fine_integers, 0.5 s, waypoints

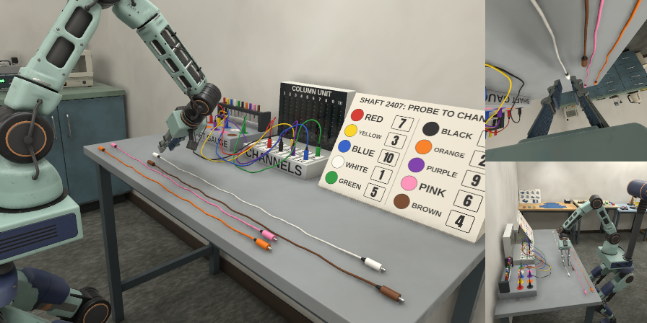R 462 152 59, 1 76 -65, -100 1 0, 24. Base. Camera -111 -848 402, 63 70 -33, 75 -66 3
46154,15191,5887,-16956,17110,7884,2379,0,0,0

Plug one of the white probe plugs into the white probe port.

45986,19843,3260,-17090,17004,7959,2382,-19,3,-1
